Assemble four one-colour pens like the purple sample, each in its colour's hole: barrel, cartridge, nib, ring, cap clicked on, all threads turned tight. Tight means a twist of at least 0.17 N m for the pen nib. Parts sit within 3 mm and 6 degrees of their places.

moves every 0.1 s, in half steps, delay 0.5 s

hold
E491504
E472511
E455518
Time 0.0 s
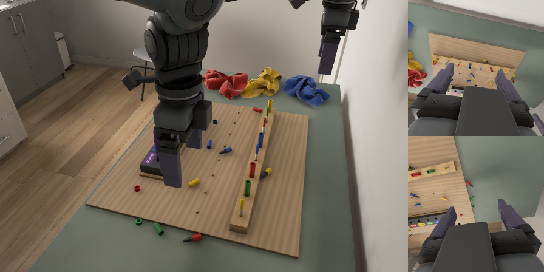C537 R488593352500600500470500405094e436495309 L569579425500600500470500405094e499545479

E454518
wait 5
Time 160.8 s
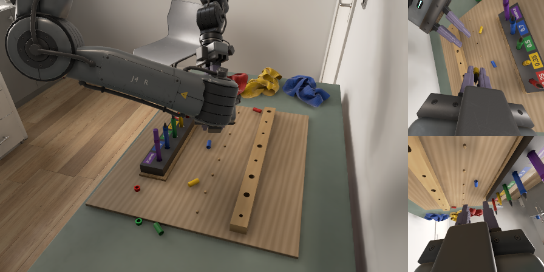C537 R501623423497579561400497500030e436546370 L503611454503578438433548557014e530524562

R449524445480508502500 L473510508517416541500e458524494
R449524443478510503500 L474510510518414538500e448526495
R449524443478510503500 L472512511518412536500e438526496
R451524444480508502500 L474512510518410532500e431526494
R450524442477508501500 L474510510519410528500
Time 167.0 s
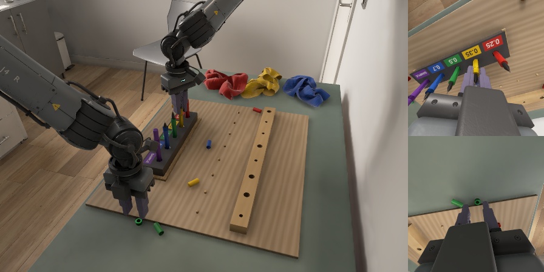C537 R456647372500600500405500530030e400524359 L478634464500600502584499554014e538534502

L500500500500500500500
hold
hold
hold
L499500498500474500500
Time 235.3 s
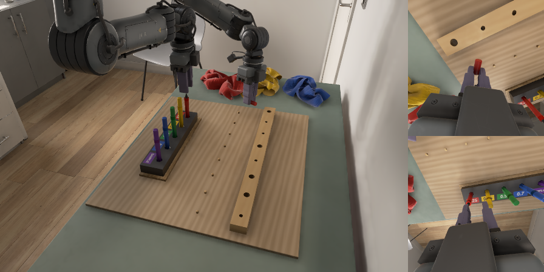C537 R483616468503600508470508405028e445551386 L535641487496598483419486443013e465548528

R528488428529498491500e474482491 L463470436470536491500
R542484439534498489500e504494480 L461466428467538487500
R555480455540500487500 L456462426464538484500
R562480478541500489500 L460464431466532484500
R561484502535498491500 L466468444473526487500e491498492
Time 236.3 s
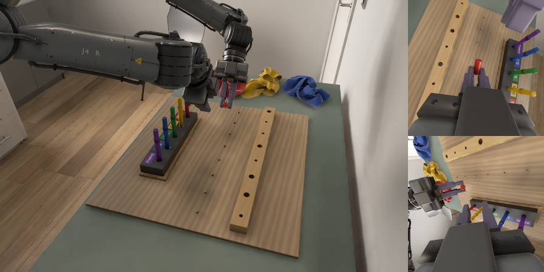C537 R501608431519578560476563426028e415539370 L512621448481575437403495523013e460547520

hold
R502508508
R504514513498502501500
R505518517
R504520520 L500500500499500498500
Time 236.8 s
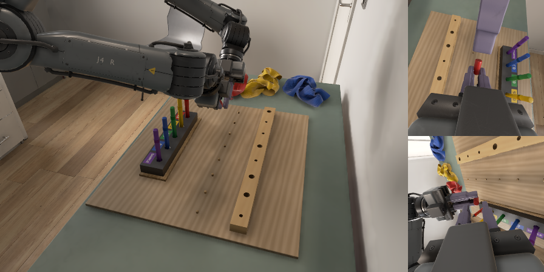C537 R506607434521570568479571433028e421542371 L509618442479571433405500530013e459547518

R505518517499500498500
R504516513499500498471
R503510510
R502506506
hold
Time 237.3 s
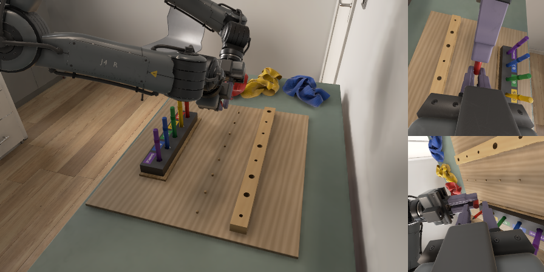C537 R507611437522571567478570432028e422543373 L509618442479571433405500530013e459547518

hold
hold
hold
R500500500
hold
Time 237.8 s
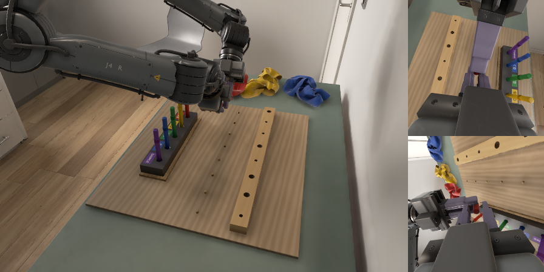C537 R508614440522571567479570432024e423544376 L509618442479571433405501530013e458547518

hold
L500500500500500500515
hold
hold
hold
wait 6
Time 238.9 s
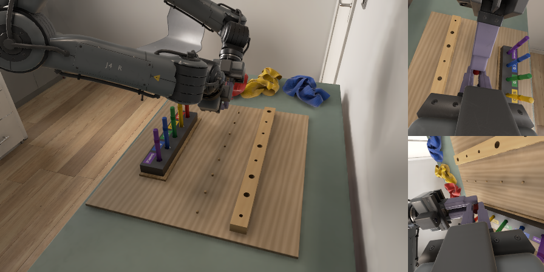C537 R508614440522571567479570432012e423544376 L509618442479571433405501530022e458547518

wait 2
R499496496 L503500510
R496488489 L508500525
R488480489497502503500 L519500548506494505500e521504546
R478474496490504507500 L533500571516484512500e535502579
R469480522481508512500 L545500589527470519500e544496593
R463496549472512519500 L552498593537454526500e553490596
R460508567469514520500 L555496596542444529500e559486586
R464510572468514518500 L558496593544440526500e560484571
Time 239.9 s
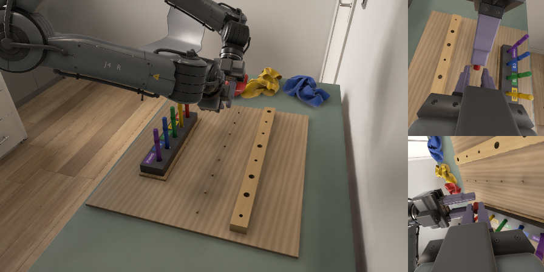C537 R508612439522571567479570432012e422544375 L510618445479571433405501530028e459547520

R463508570468514518500e510508518 L555496588543438522500e565482566
R464508566469514516500 L552494580539438517500e568478565
R465508561471514513500 L552494578538440513500e570474558
R462508560471514513500 L552494580537438510500e573468553
R463508562469514514500 L555494583535434506500e574464550
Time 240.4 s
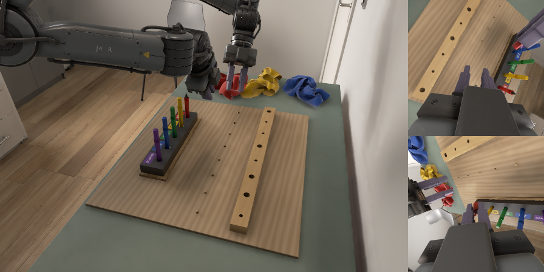C537 R499610448517585549464552422012e416543382 L522617468485584449403478493028e472545544

R464510559473512513500 L551496583534436502500e572462542
R469510549476510510500 L544500574529442499500e565464532
R477512534483508507500 L531506553520456498500e548474520
R488512521491504505500 L521510533514472498500e526488509
R492508509497502503500 L511508515508486498500
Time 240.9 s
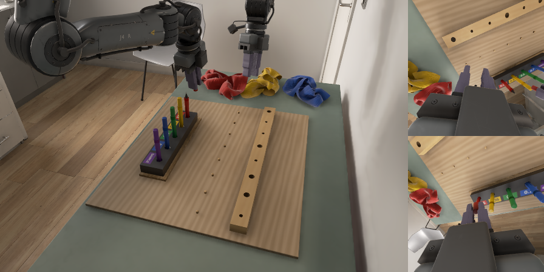C537 R489612466508598520448521417012e433549381 L537616491493597477429479433028e490538561

hold
hold
hold
hold
hold
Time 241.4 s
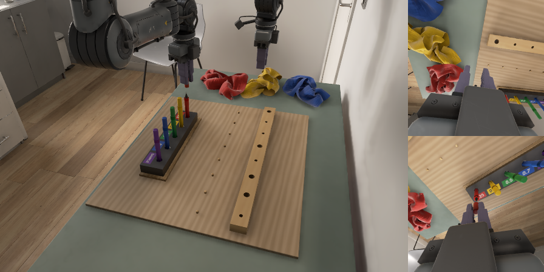C537 R483615477501600500440501420012e450552393 L548616509500600499468499405028e505530568

R499502503
hold
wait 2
R500508500
R500518500
R500524500
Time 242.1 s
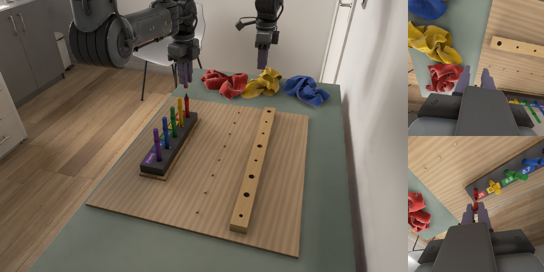C537 R482616478500600500439500420012e450552394 L548617509500600500470500405028e505530568

R500526500
R500526500
R500520500
R500514500
R500510500
R500512500
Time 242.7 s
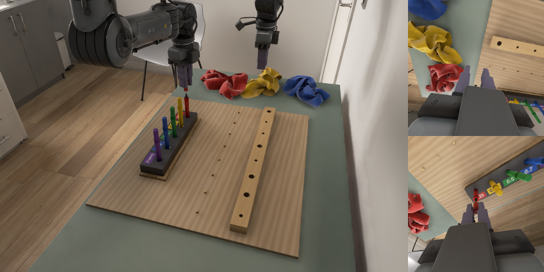C537 R482619478500600500439500420012e449552395 L548617509500600500470500405028e505530568

R500518500
R500522500
R499530496
R498530494
R498526492
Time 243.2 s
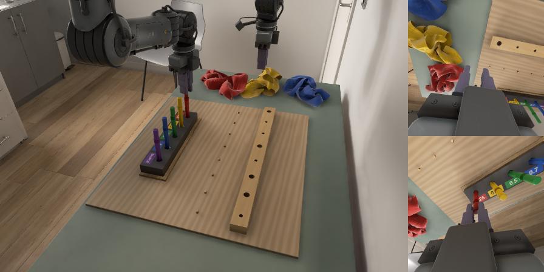C537 R482624478500600500439500420012e449552396 L548617509500600500470500405028e505530568

R498514492
R498500492
R499488496
R499478498
R500478500
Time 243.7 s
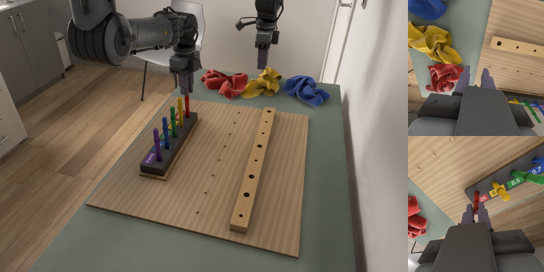C537 R482626479500600500439500420013e448552397 L548617509500600500470500405028e505530568

R499486498
hold
R500498500
hold
hold
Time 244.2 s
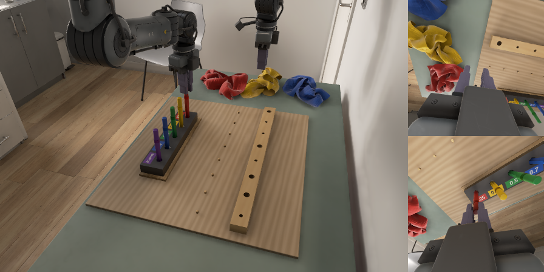C537 R482623478501600500439501420012e449552396 L548617510500600500470500405028e505530568

R500508500
R500516500499500503514
R500518500
R499514498500500500500
R499508498
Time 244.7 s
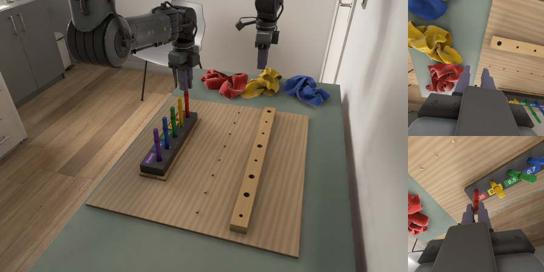C537 R482621478500600500439500420012e449552395 L548617510500600500470500405028e505530568

hold
hold
R500496500
R500482500
R499464496500498500500
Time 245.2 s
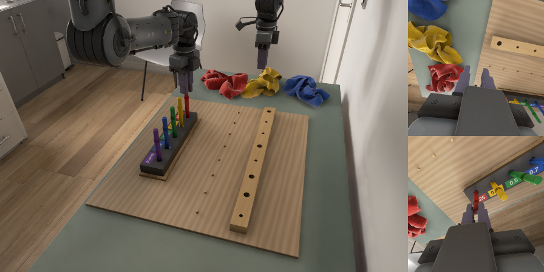C537 R482625478500600500439500420012e448552396 L548617510500600500470500405028e505530568

R494450473500488500500
R485448444500476500503
R475460414500464500500
R467474395500456500500
R465482387500452500500
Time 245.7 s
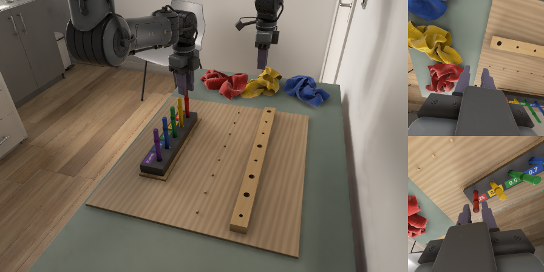C537 R482623478500600500439500420026e448552396 L548617509500600500470500405028e505530568

R467484387498450501500
R467486387498450501500
R467486389499452498500
R467486387499452498500
R469486388500452500500
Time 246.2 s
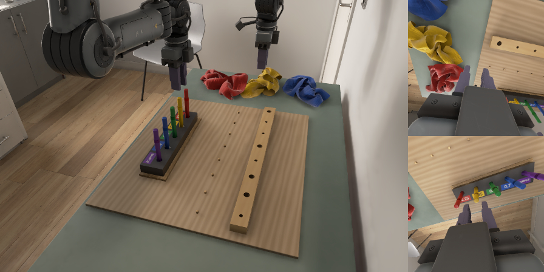C537 R477611460500600501462500408026e443549376 L548617510500600500470500405028e505530568

R470490403500458500500
R472496419498464501500
R488502441498474501500
R491508465500484500500
R495506483
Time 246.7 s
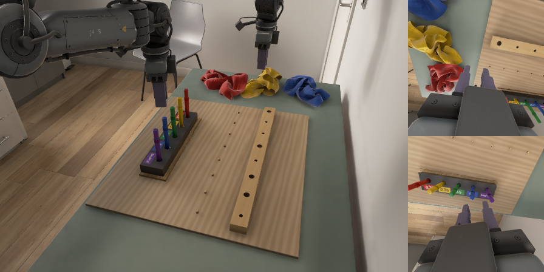C537 R468607429501600500509500400029e428534349 L548617509500600500470500405028e505530568

R502502493
hold
hold
hold
hold
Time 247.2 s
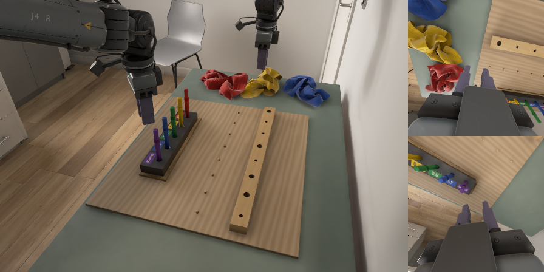C537 R461606409500600501538501408029e413518341 L548617510500600500470500405028e505530568

hold
hold
hold
hold
hold
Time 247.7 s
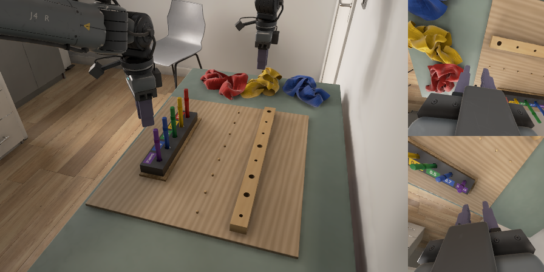C537 R462607408500600500538500408029e413518340 L548617509500600500470500405028e505530568

hold
hold
hold
hold
hold
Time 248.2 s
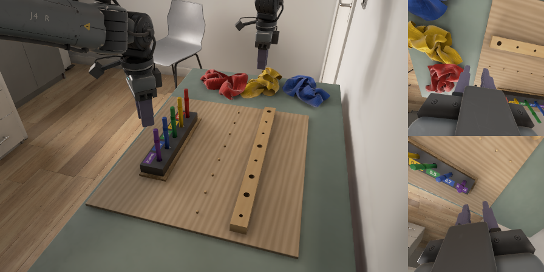C537 R462607408500600500538500408029e413518340 L548617509500600500470500405028e505530568

done
